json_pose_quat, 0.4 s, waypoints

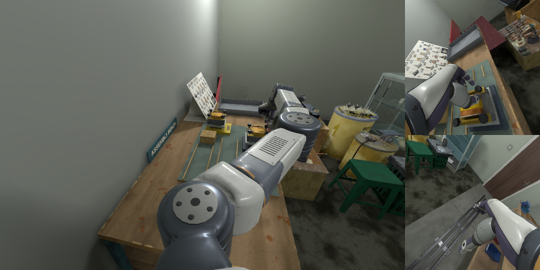R 624 2 274, 0 0 -100, 100 0 0, 96, tips 15 -12 123, 21 106 124, 4 106 125, -13 107 122, -28 104 102. L 497 832 149, 0 3 -100, -13 -99 -3, 15, tips 15 -26 125, 15 -68 125, 6 -43 74, -10 -40 66, -22 -39 59. Base. Head 83 31. Camera 60 90 556, 10 85 -52, 99 -12 0
{"right": {"position": [0.624, 0.002, 0.274], "rotation": [0.000, 0.707, 0.707, 0.000], "gripper": 0.096, "thumb": [0.015, -0.012, 0.123], "index": [0.021, 0.106, 0.124], "middle": [0.004, 0.106, 0.125], "ring": [-0.013, 0.107, 0.122], "little": [-0.028, 0.104, 0.102]}, "left": {"position": [0.497, 0.832, 0.149], "rotation": [0.016, -0.998, 0.064, -0.001], "gripper": 0.015, "thumb": [0.015, -0.026, 0.125], "index": [0.015, -0.068, 0.125], "middle": [0.006, -0.043, 0.074], "ring": [-0.010, -0.040, 0.066], "little": [-0.022, -0.039, 0.059]}, "base": [0.000, 0.000, 0.000], "head": [1.450, 0.549]}

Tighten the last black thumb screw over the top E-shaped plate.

{"right": {"position": [0.624, 0.001, 0.274]}, "left": {"position": [0.482, 0.783, 0.159], "rotation": [0.013, -0.999, 0.032, -0.001], "middle": [0.006, -0.044, 0.074], "little": [-0.021, -0.039, 0.059]}, "base": [0.000, 0.000, -0.001]}
